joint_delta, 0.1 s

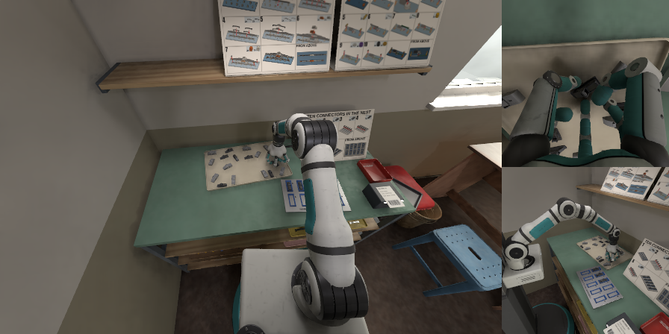R joints -4 54 74 0 52 -132, 710 46 23, 0 0 -100, -73 69 0, 34, tips 0 -25 146, 25 -8 108, 14 20 147, -15 20 147, -25 -9 108. Torso joints 652. Base. Camera 21 188 794, 64 1 -77, 1 -100 0

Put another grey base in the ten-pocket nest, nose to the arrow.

R500500501500500500489t500511500i500500500m495493500r505493500l500500501 B500500500
